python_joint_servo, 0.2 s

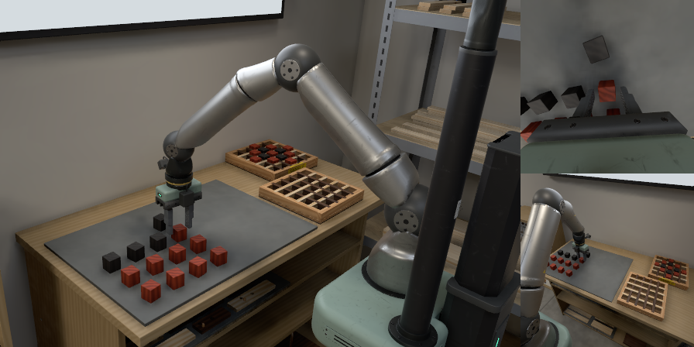R joints -13 43 7 92 -7 45 29, 580 173 847, 0 0 -100, -11 -99 0, 48. Torso joints 499. Camera -338 930 1530, 60 -69 -40, -74 -67 6
arm.servo_j([-0.221, 0.759, 0.127, 1.610, -0.122, 0.783, 0.512])
arm.gripper.move(0.048)
torso.move(0.499)

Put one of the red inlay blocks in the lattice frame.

arm.gripper.move(0.020)
